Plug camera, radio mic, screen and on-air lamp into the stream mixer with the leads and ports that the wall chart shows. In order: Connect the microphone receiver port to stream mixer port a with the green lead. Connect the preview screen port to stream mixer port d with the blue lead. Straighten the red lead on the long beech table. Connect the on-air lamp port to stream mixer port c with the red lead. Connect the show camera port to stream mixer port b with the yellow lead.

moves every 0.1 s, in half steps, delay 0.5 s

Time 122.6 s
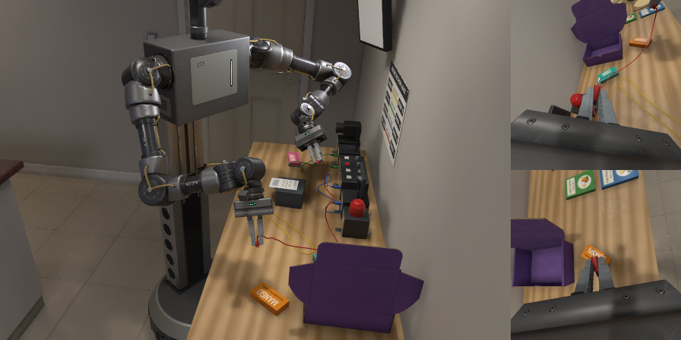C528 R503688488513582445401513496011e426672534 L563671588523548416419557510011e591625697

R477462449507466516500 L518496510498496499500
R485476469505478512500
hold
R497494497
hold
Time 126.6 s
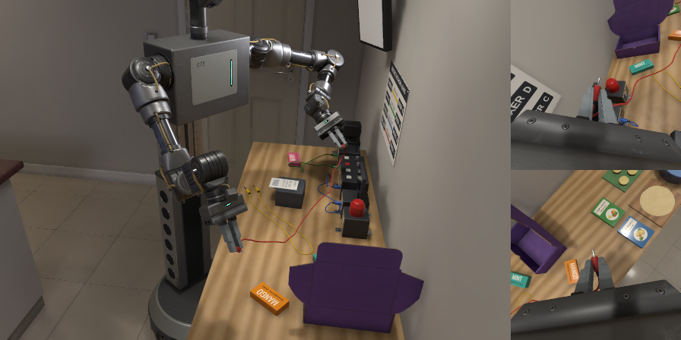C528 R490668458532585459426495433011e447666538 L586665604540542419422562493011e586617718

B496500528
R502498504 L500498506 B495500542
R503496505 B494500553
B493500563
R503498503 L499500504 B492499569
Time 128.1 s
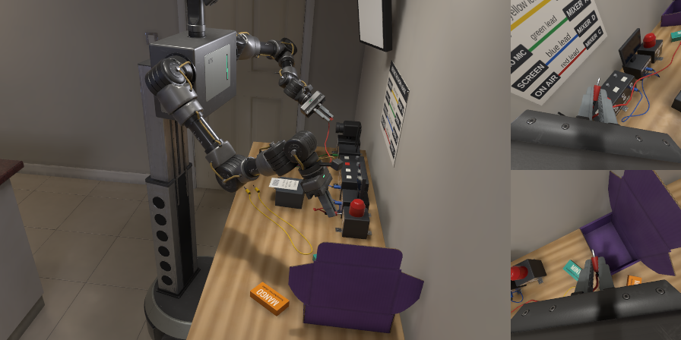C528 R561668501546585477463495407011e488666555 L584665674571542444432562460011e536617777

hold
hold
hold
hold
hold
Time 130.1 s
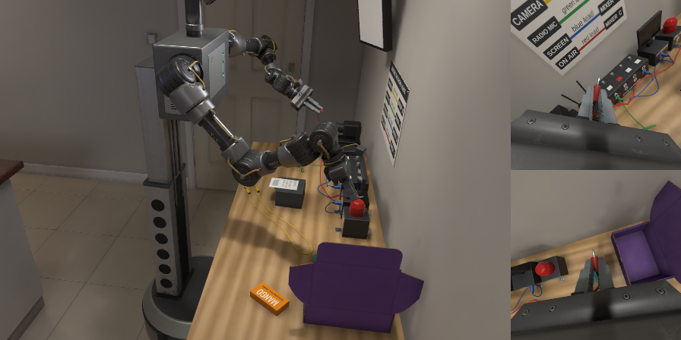C528 R578668521550585484476495403011e498667564 L578665694579542455439561450011e516618790

R495562561505496507500 L514564443488466529500e504592414
R495552556505496507500 L509560452488468529500
R494554560504496508500 L507564454487468531500
R495560564505496510500 L505570447486464535500
R494570569505496512500 L502576439484462541500
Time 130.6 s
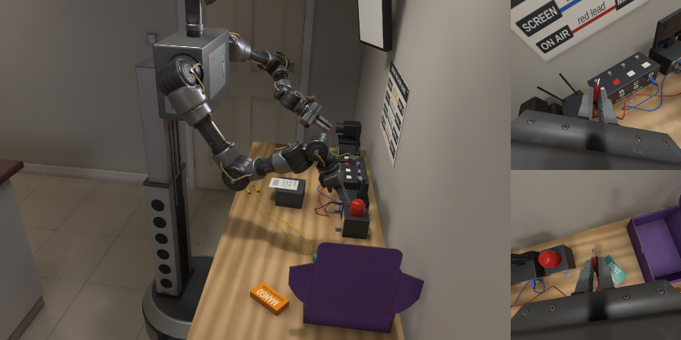C528 R578686538549586485479496402011e488676571 L589682678581551472446549431011e533635767

R493576573506496515500 L494584432483460548500
R493580580506496518500 L483588430486460554500
R491580576506496521500 L472588434488464555500
R493574564504496519500 L470578443489470551500
R499560538502498513500 L481564463493482533500
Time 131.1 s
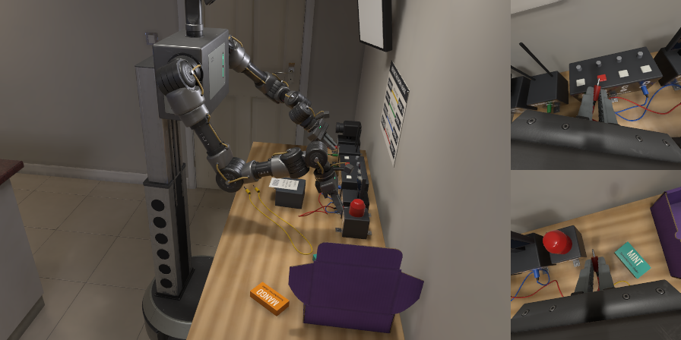C528 R577700553544589490482498402011e483680575 L592698665571569488459527413011e528662742

R503542518 L494546482497492516500
R502522504 L501524496
L502506501
hold
L500498500
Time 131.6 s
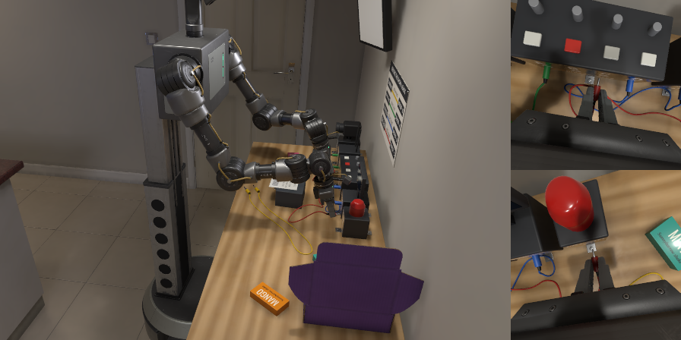C528 R575718569531595495485500401011e483681579 L588717651541591496480504402011e516677704

hold
hold
hold
R500500500
R501500498 L503500500
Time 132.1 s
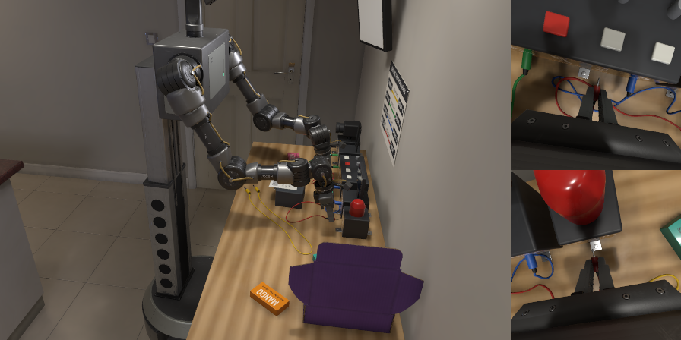C528 R576726573528596496486500401011e483680580 L586726647530595496486500401011e517676701

R505500497 L506500500498500499500
R507500495502500501500 L507502501
R507502495 L506502500
R508500496 L507500501
R510500498 L508500499
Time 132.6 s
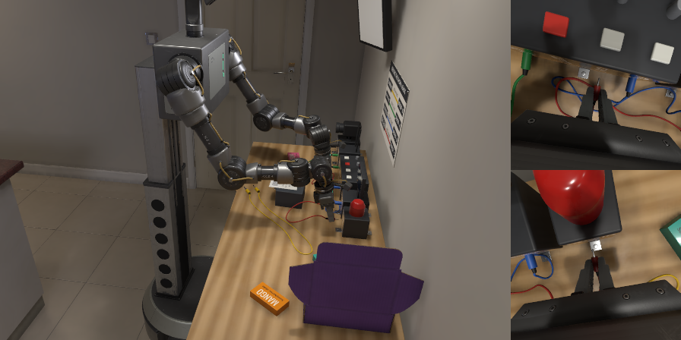C528 R576726573528596496486500401011e483680580 L586725647530595496486500401011e517676701

R510500498 L510500498
R510500498 L510500498
R511498499 L511498499
R511498499 L511498499
R511500499 L511500499
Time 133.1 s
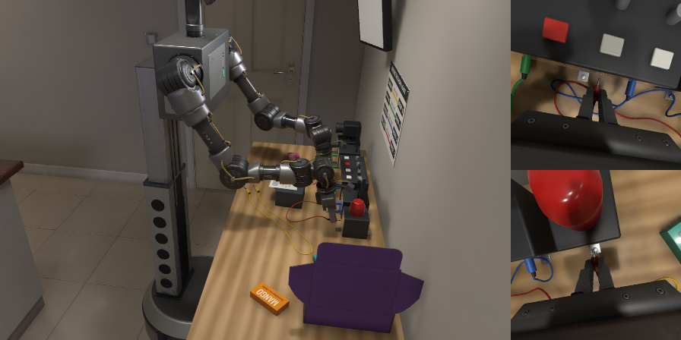C528 R577726572527596497486500401011e485679580 L588726647531595495486500401011e519675701

R513498498 L513498498
R514498499 L514498496
R517498499 L517498496e517486501
R518498497 L517498496
R518498497 L518498497
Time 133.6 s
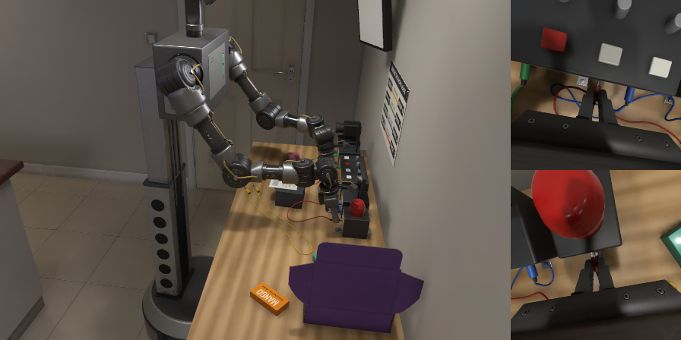C528 R580726571527596497486500401011e487678579 L591726647530595496486500401011e521673701

R521498497 L521500497
R524498497 L522500495
R524498497 L522500495
hold
hold
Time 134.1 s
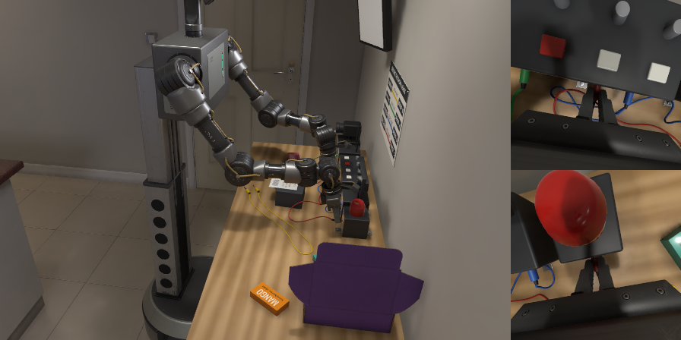C528 R581726571526597497486500401011e490676579 L592726647530595496486500401011e523671700

hold
R510498498 L510498498
R506498500 L504498498
R500498500 L501498498
R497498500 L497500500
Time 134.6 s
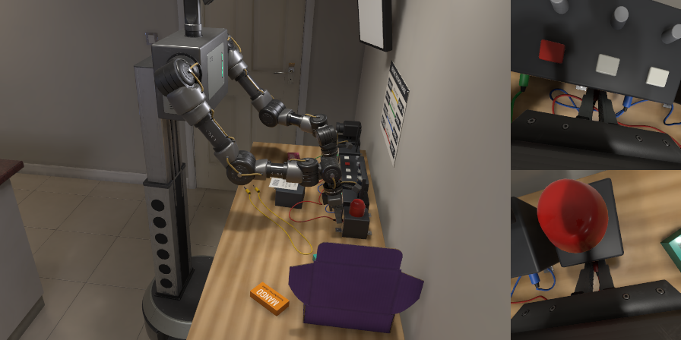C528 R582726571526597497485500401011e492675579 L593726647530595496486500401011e525670700

R496498502 L496498499
hold
hold
hold
R496498502500500500519 L496498499500500500519
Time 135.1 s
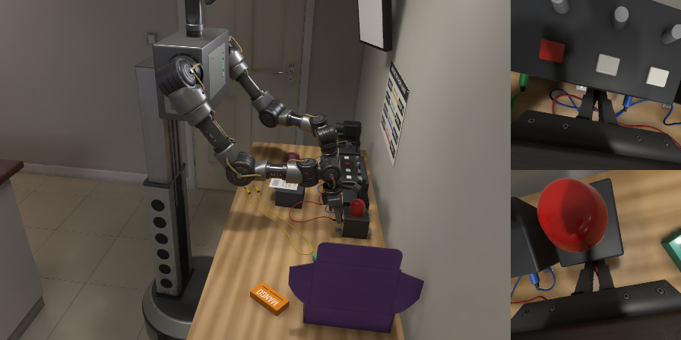C528 R582726571527596497485500401011e490676579 L593726647530595496486500401011e524671700

hold
hold
hold
R494490500 L493490502
R486470501 L485468503
R483440501 L480436502
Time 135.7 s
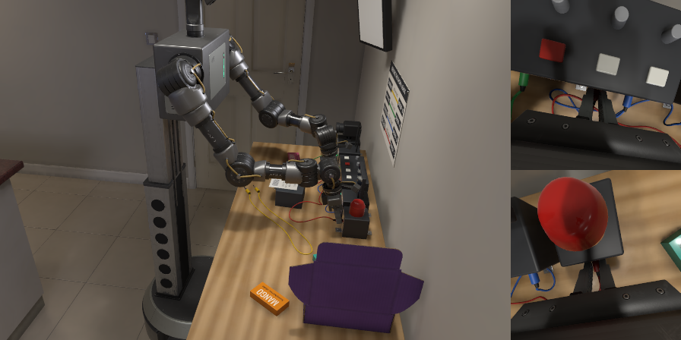C528 R582726571527596496485500401020e490676579 L593726646531595496486500401018e523671701

R486408501 L484402500
R490400512495492490500 L490396505500508487500
R493410533488478477500 L495408509498522465500
R489440551483468467500 L491436514499530452500
R485466558484466466500 L488462511496530452500
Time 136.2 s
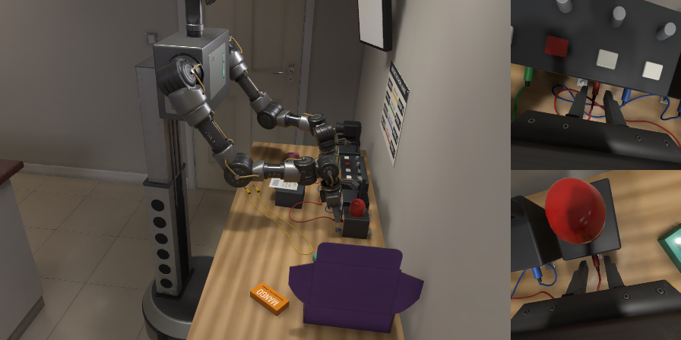C528 R580722571527596496485500401030e488677579 L591722647531595495486500401030e521672700

R482484555487468466500 L486478507494530458500e534482670
R483492551489468467500 L486490504493530462500e552450683
R483498551490466468500 L482494503491532464500e554428674
R482500553493464468500 L475498508492534467500e543422651
R477498559493462468500 L471496515492538467500e526428624
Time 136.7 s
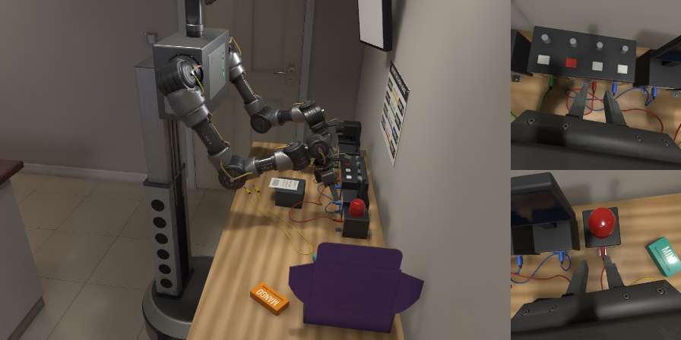C528 R578703578543590494499494400030e483680580 L588701648551585488472503404030e514677699

R467498577493452465500 L464494530496550465500
R455500593490440465500 L457492542503562463500
R446502601486434470500e444510489 L450492552510568467500
R441504604482432477500 L447496560518568473500
R437508599478436486500 L449500564527562478500
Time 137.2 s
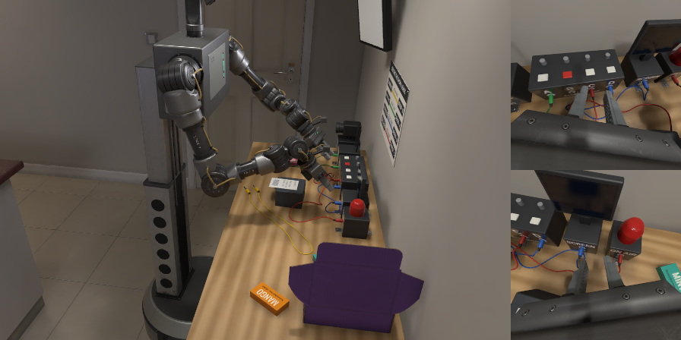C528 R573701591566575502524482405030e467687578 L584698649569565468451510414030e525666739

R436512595474440491500 L452502567534558479500
R435512592471444491500 L452502569535556477500e490422568
R437510590471446488500 L451502574532554480500e484424562
R437508590470448485500 L449500582527556484500e476422563
R436508588472448484500 L446500588522560492500
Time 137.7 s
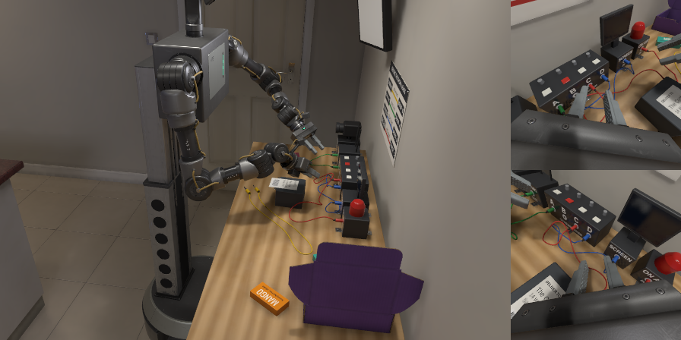C528 R562701614574560531560461430030e453691576 L573697660559552438420531449030e522652765

R435510586476450485500 L446502595519562508500
R435510586478450489500 L449504598519562524500
R435512584479450500500 L451504598519558540500
R435512576477454509500 L457504594523552551500
R439512563475458518500e618470537 L465502585524544552500
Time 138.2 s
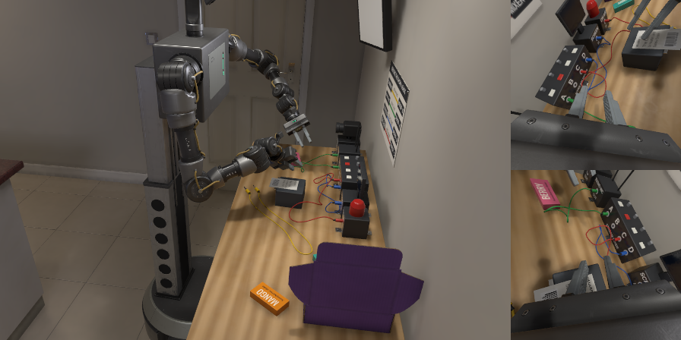C528 R546703637562563547578442475030e452690573 L561697678537561430415553500030e518634782

R445510553472464521500e661444521 L471498575525538548500
R454510539469468524500e702402493 L475498560523530538500
R458512528467472524500e712368491 L482496543518522528500
R463514516464476524500e687352514 L487498531514516520500e540484468
R459512518459474523500e657348556 L493498520511510512500
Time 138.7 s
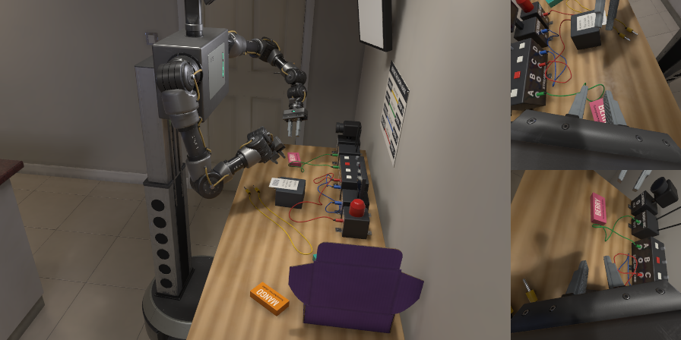C528 R530706657542572556577440519030e460689577 L549698701486574434416526548030e518619788

R455510522457470524500e624350595
R460506519459472518500e584378602 L498500506
R471502515468478513500e549410588
R484500507481486507500e523446559
hold
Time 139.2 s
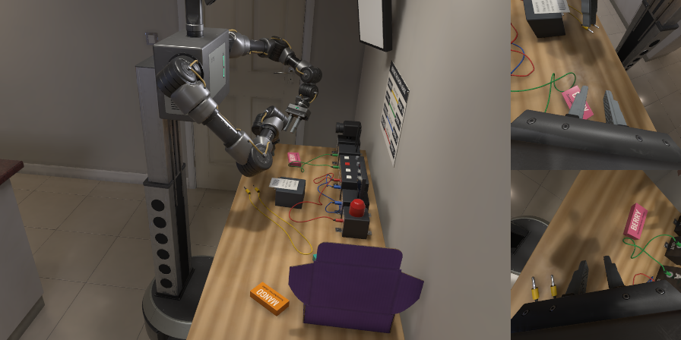C528 R519709666515590542577463552030e502667578 L544698713455575452425497566030e530616780

hold
hold
hold
B500500499
B497500489
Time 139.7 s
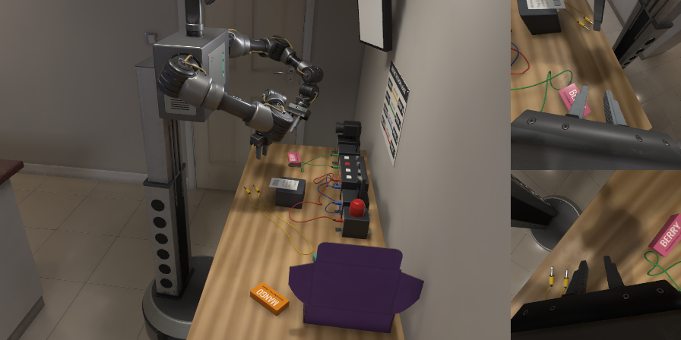C528 R512710670499598518568488572030e521641598 L544698714453575454426495567030e531615778

B493500473
R498498496500500500500 L500498494 B489500456
R497498495 B487501444
L498498493 B485501434
B484501432
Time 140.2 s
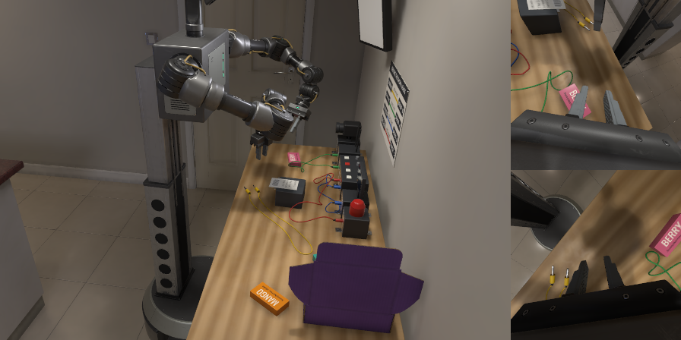C528 R512710670498598518569488572030e521640599 L544698714453575454426495567030e532615778

R500500500 B483501433
B484501438
B487501448
B491500462
L502500501 B495500478
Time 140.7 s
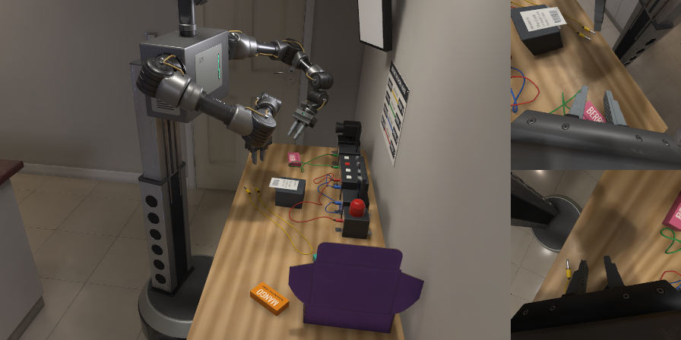C528 R507710656501598518581488557030e505640586 L547698693445575464440495580030e546615761

hold
R503500505 L502502504
R502500504
L499498502
hold
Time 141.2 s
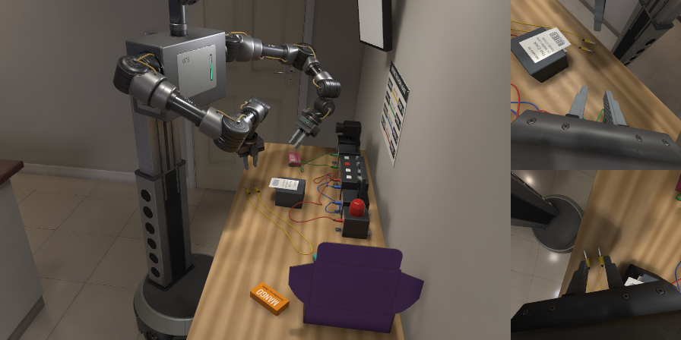C528 R499710644505598518591488541030e482640575 L546697672439576475457495590030e559615738

hold
hold
hold
L500500503500514500500
L496500505502530501500
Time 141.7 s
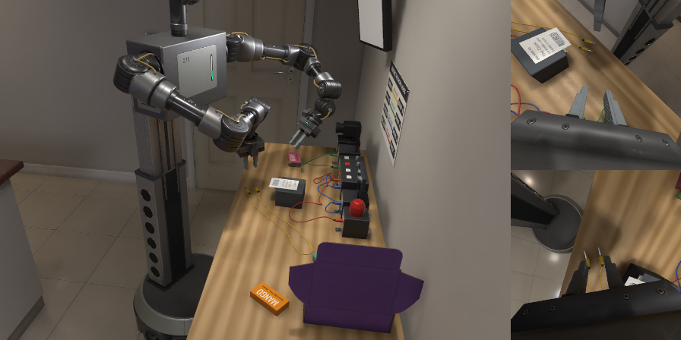C528 R500710644505598517591488540030e481640575 L546698673439575475457495590030e560615736

L493500505502544501500e527482428
L495500503502550501500e534470411
L496500505502546501500e526464417
L498500506502536501500
L500500506502520501500
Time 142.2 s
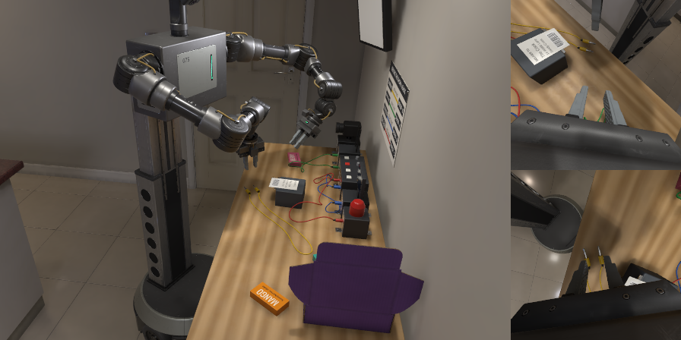C528 R500710645505598517591488540030e481640575 L546697673438575478462495592030e560615735

hold
hold
hold
L498498499
R504512495499500502500
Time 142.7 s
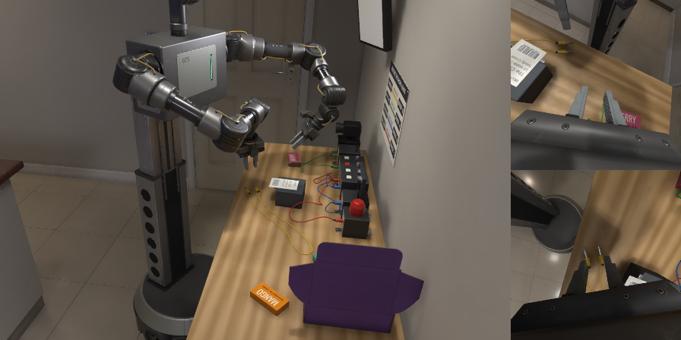C528 R500710644505598517591488540030e481640575 L545698674433575502496494600030e566609718

R511532491498500506500e504494501
R521558484498500512500e512484505 Le501492498
R535578477496500515500e511486517
R535584477497500513500e505504528
R525578482498500509500
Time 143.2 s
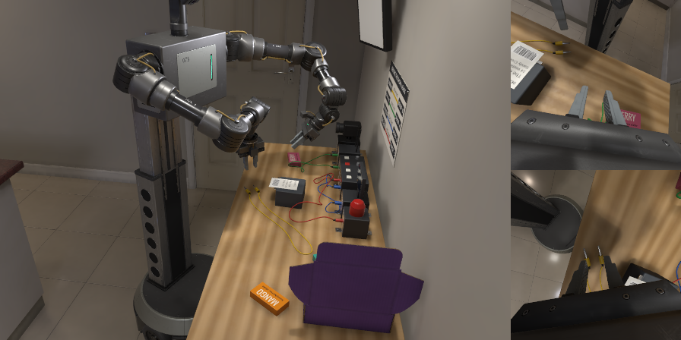C528 R500710644505598517591488540030e481640575 L545698674433574503498494600030e566609716

R512564492499500504500
R504550495e485532518
R498534499
R498518499
hold
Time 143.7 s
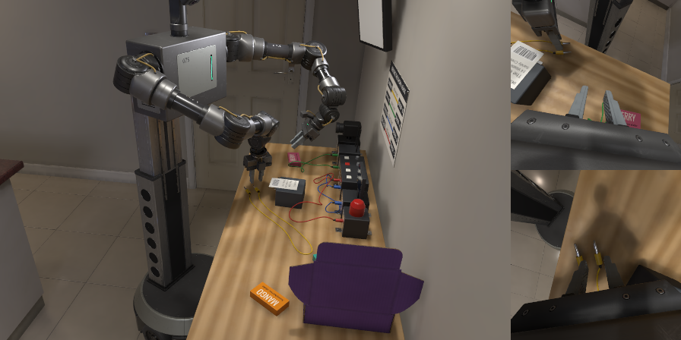C528 R506726640495599515591498541030e483639578 L546698674433574503498494600030e566608715

hold
hold
hold
R499498502500500500470
hold
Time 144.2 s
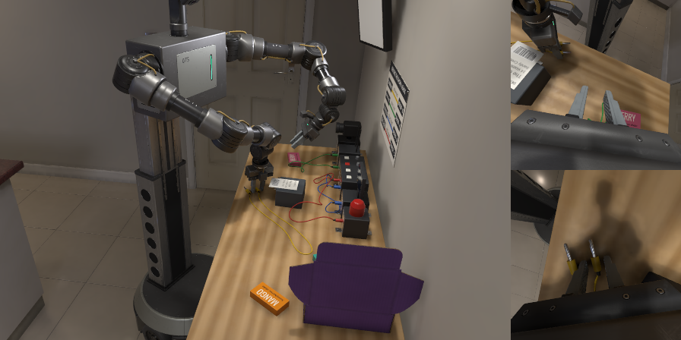C528 R507736639494599514591500541030e480644583 L545697674433574503498494600030e566608715

R500498500
hold
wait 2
R500496500
R500478500
R497456497500502500500
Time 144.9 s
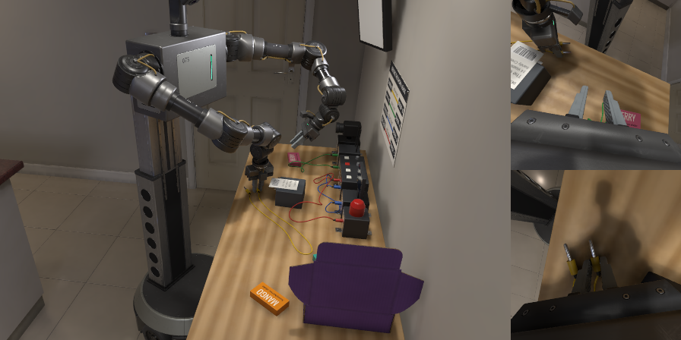C528 R507736639494599514591500541013e480644583 L545698674433574503498494600030e566608715

R484442479502508494500
R468442454506516487500 L497502497500502500500
R450458426509524484500 L487508484500514497500
R437474410508528481500 L476514467501528493500e509492437
R429486401507532485500 L463524451501546490500e508492397
R425490400505532488500 L455532438499560489500e501504372
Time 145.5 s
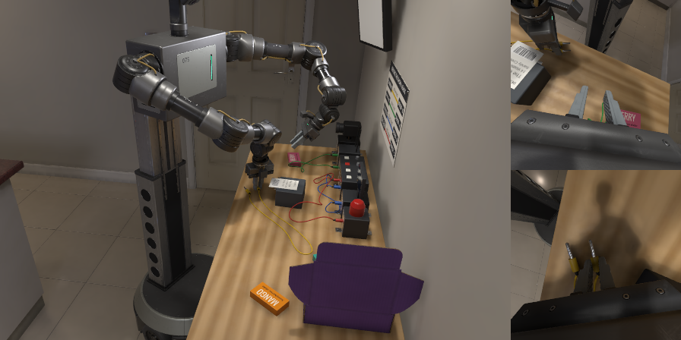C528 R507731639494599514592499540013e481643581 L545698674433574503498494600030e566608715

R424492401502532494500 L445538435496566486500e493516366
R425490403501532498500 L438538437494568485500e483518365
R424488404500532503500 L434538442492570485500
R423490406499532504500e425478418 L433538440489568485500
R424492410499530510500e438456424 L429538438486568486500
